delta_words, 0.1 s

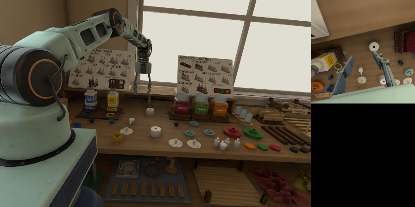R -65 274 939, 0 100 -1, 100 0 8, 69. Base. Camera 1289, 3 35 94, 100 -8 0

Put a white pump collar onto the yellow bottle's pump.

R right 42 down 38 away 2 cw 3 tipright 1 B500500500
